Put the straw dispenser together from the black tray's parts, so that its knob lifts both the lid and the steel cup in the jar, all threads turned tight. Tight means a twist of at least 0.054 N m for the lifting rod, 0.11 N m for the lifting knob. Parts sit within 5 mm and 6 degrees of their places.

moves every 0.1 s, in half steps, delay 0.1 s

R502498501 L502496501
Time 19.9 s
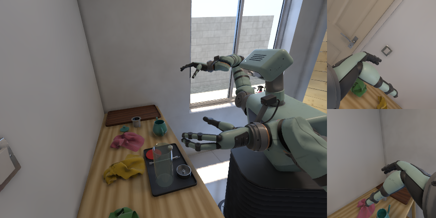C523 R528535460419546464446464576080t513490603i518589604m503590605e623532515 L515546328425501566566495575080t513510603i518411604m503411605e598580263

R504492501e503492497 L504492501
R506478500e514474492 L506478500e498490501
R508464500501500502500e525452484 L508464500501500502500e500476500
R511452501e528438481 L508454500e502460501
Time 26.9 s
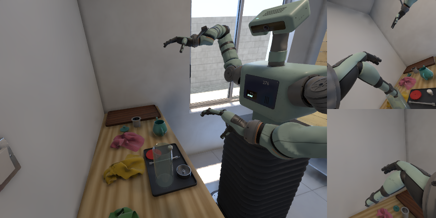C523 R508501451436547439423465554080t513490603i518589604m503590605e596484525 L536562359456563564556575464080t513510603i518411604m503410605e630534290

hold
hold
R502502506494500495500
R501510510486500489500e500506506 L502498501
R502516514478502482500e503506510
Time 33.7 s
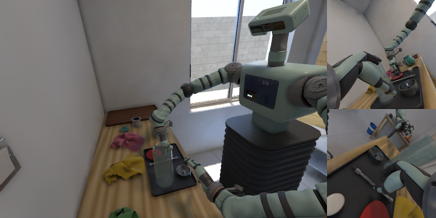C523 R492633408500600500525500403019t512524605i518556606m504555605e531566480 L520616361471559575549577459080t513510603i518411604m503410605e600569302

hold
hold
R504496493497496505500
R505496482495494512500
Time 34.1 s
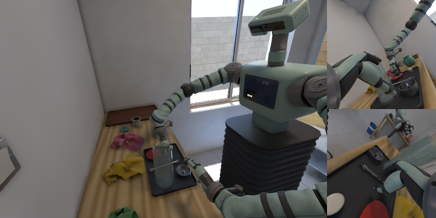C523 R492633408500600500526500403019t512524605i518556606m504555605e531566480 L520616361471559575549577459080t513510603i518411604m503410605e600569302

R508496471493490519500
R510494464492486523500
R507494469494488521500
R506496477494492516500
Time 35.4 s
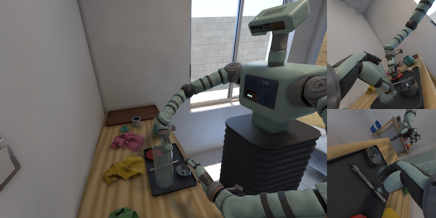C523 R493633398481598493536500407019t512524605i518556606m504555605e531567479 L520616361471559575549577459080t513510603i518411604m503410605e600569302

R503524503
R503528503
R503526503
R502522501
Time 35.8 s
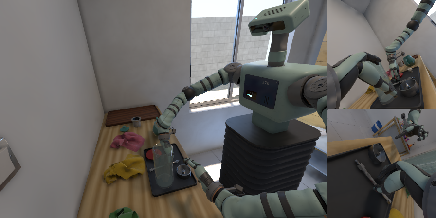C523 R493639399480598493537500407019t512524605i518556606m504555605e533571477 L520616361471559575549577459080t513510603i518411604m503410605e600569302

R502512501e502506487
R501504504e500500492
hold
hold
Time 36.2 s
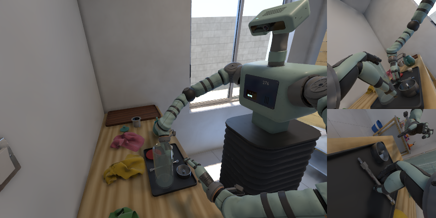C523 R493641399480598492537500407019t512524605i518556605m504555605e533572476 L520616361471559575549577459080t513510603i518411604m503410605e600569302

hold
Rt500506500i500495500m500496500
hold
R501502504500500500500t500506500i500494500m500496500
R501502504t500505500i500493500m500495501
Rt500505499i500493499m500496500
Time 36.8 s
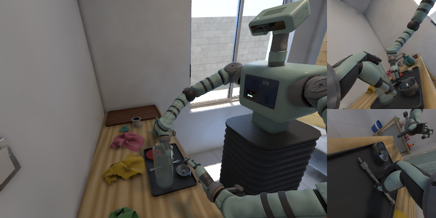C523 R493641399480598492537500407012t512528605i517553606m504552605e533572475 L520616361471559575549577459080t513510603i518411604m503410605e600569302

Rt500505500i500492499m500495500
Rt500501499i500494499m500499499
Rt501506498i500494498m500498499
Rt501510496i500492497m500497498
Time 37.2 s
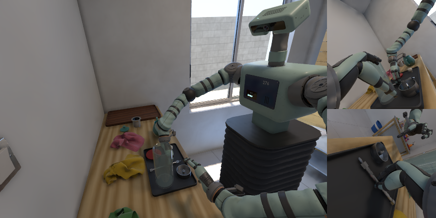C523 R493641398481598492537500407006t512530605i517549607m503549606e533572475 L520616361471559575549577459080t513510603i518411604m503410605e600569302

Rt501512496
hold
Rt501510497
hold
hold
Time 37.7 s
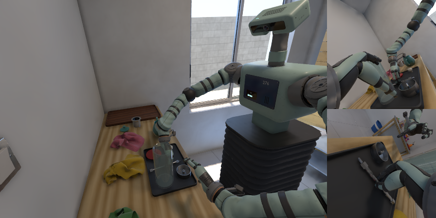C523 R493641398481598492537500407004t513531604i518549606m503548605e533572475 L520616361471559575549577459080t513510603i518411604m503410605e600569302

Rt503510497i500495499
hold
Ri500495498
hold
hold
Ri500496499
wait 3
R503494503
R503482503
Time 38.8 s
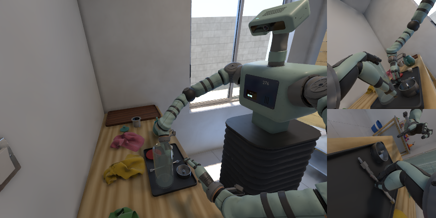C523 R493641399480598492537500407005t513532604i518549606m503549605e533572475 L520616361471559575549577459080t513510603i518411604m503410605e600569302

R504456507t501509497
R510432514
R525408526t500508497i499494498m500498499
R538390537498502499500e481426570
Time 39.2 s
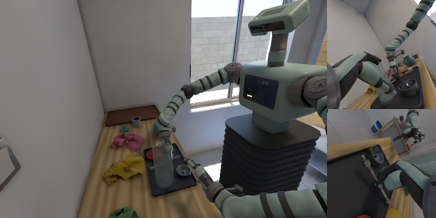C523 R494633400480598492537500407003t513533604i519550606m503548605e531567481 L520616361471559575549577459080t513510603i518411604m503410605e600569302

R543382539496504495500e490420572
R544382537495506491500e499426565
R546384528492510488500e505432557
R546390522489514484500e509440550
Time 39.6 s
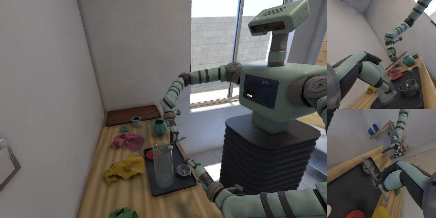C523 R502609407482598491534497406003t513533604i518550606m503548605e529550497 L520616361471559575548577459080t513510603i518411604m503410605e600569302

R544398516486518481500
R542408508482522476500
R537424499479528473500
R534442494476532470500
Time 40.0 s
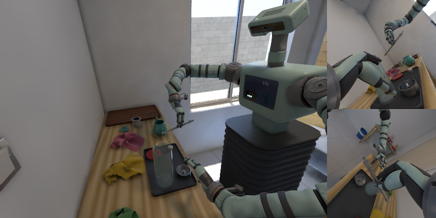C523 R512588410493598482519484403003t513533604i518550606m503548605e532538508 L520616361471559575549577459080t513510603i518411604m503410605e600569302

R526462488475534466500
R520476484475536466500
R517490480473536466500e505496509
R513502480471536467500e502486499
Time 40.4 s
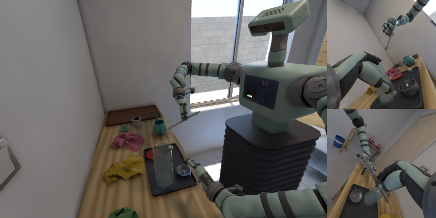C523 R518579407509593465488466407003t513533604i518550606m503548605e535536514 L520616361471559575549577459080t513510603i518411604m503410605e600569302

R510512478474534468500
R510516478476532468500e491430455 Le497502503
R506520479474534468500e486442446
R499526482474538468500e485488457
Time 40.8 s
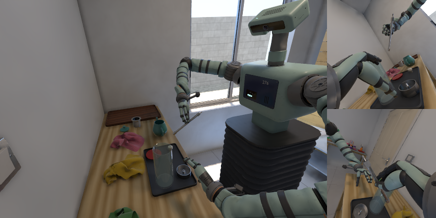C523 R520581401520580443455456422003t513533604i518550606m503548605e534526509 L520616362471559575549577458080t513510603i518411604m503410605e600569302

R495534483476538468500e482522461
R497538482476536468500e481544466
R497538482474536468500e483562472
R495544483474536468500
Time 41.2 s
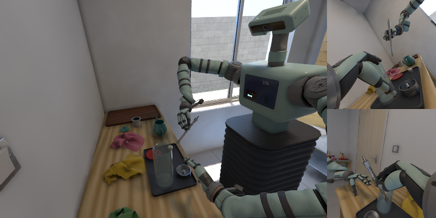C523 R519587396518562424426458448003t513533604i518550606m503548605e531528501 L520616361471559575549577459080t513510603i518411604m503410605e600569302

R492544481476536468500
R492546480476536468500
R492548481474534470500
R490550482474534470500
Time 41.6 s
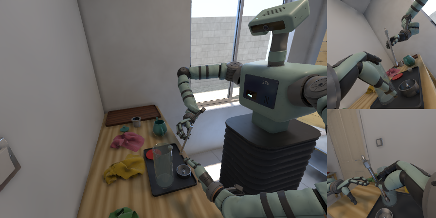C523 R517596392511546412408470474003t513533604i518550606m503548605e528544495 L520616361471559575549577458080t513510603i518411604m503410605e600569302

R491550484476534470500
R491548484477532471500
R492536488481526479500
R494524493488518487500
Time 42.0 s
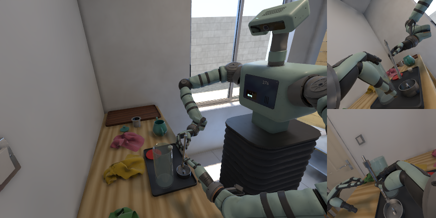C523 R514609387493526404400493505003t513533604i518550606m503548605e530562488 L520616361471559575549577458080t513510603i518411604m503410605e600569302

R498512499494510493500e502514487
R500500500
hold
hold
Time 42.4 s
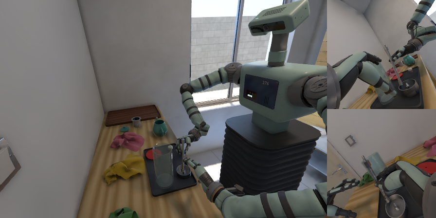C523 R513612386486521403401500514003t513533604i518550606m503548605e531567485 L520616361471559575549577459080t513510603i518411604m503410605e600569302

hold
R503494503506500498500
R503492503511500497500
R503492503518500497500
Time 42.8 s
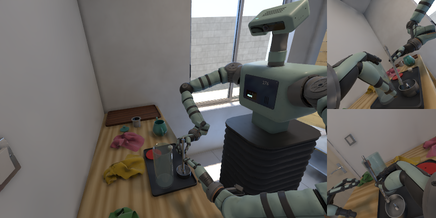C523 R513612386487524404401500514003t513533604i518550606m503548605e531566485 L520616361471559575549577459080t513510603i518411604m503410605e600569302

R505492503520498496500
R505492503518500497500
R503492503516500497500
hold
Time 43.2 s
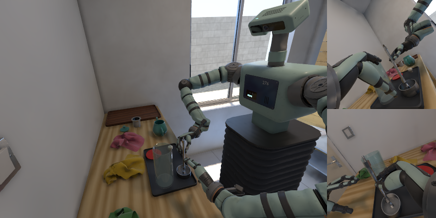C523 R513611386488536407401501514003t513533604i518550606m503548605e529560484 L520616361471559575549577459080t513510603i518411604m503410605e600569302

hold
R502496501
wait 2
R502498501
R501502502
R501502504
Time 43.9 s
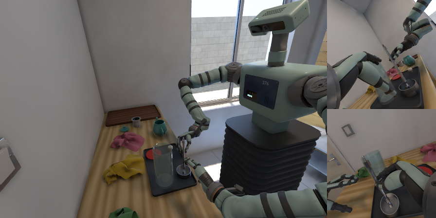C523 R514611386488539409401501513003t513533604i518550606m503548605e529558484 L520616361471559575549577459080t513510603i518411604m503410605e600569302

R503502503
R502502501
R501504502
R501506504
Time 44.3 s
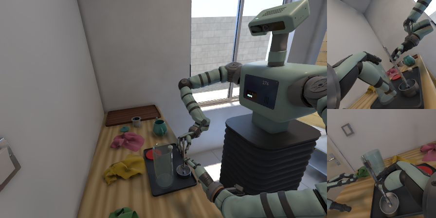C523 R514612386488539409401501513003t513533604i518550606m503548605e529559483 L520616361471559575549577459080t513510603i518411604m503410605e600569302

R503506503
R502506501
R501504502
hold
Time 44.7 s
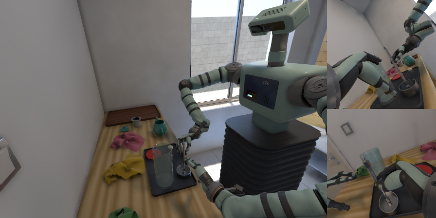C523 R514614386488539409401501513003t513533604i518550606m503548605e529560483 L520616361471559575549577459080t513510603i518411604m503410605e600569302

hold
hold
R505498503500510500500
R506498500500520500500
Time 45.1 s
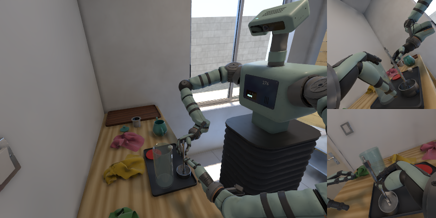C523 R513615387487539409401501515003t512533604i518550606m503548605e529561483 L520616361471559575549577459080t513510603i518411604m503410605e600569302

R506496498500526500500e504512463
R506496500500530500500
R508496500500532500500
R508498498500532500500
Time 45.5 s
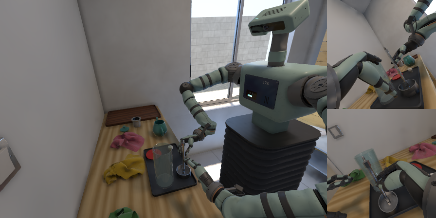C523 R514615386469540414406501534003t512533604i518550606m503548605e530563477 L520616361471559575549577459080t513510603i518411604m503410605e600569302

R506498498500532500500e508506450
R506498500500528500500
R504496501500516500500
hold
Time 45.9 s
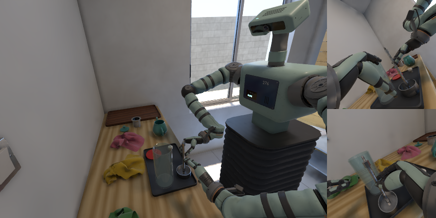C523 R514615386453540421415501552002t512534604i518550606m503548605e532565467 L520616361471559575549577459080t513510603i518411604m503410605e600569302

hold
hold
Rt502507498
Rt501503499i500497499m500499500
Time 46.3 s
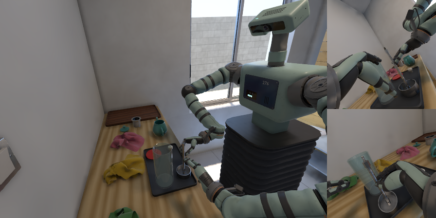C523 R514615386451540423416501554002t513534604i518550606m503548605e532565466 L520616361471559575549577459080t513510603i518411604m503410605e600569302

Rt500499500i500501500m500501500
hold
Rt500498500i500502500m500502500
Rt500498500i500502500m500503500
Rt500497500i500503500m500504500
Rt500491500i500507499m500509500
Rt500488500i500509499m500510500
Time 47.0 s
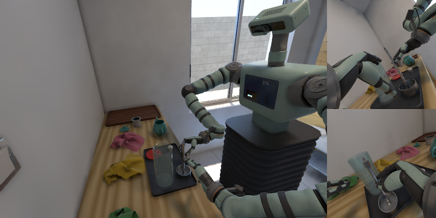C523 R514615386451540422416501554008t512531604i518553606m503551605e532565466 L520616361471559575549577459080t513510603i518411604m503410605e600569302

Ri500507499
Rt500493501i500503500
hold
hold
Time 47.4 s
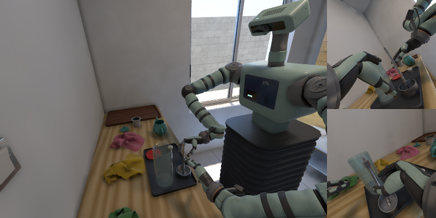C523 R514615386451540422416501554028t512520604i518561605m503560605e532565466 L520616361471559575549577459080t513510603i518411604m503410605e600569302

hold
R502498501
R504496505
R507492510
R513488521
R520482532
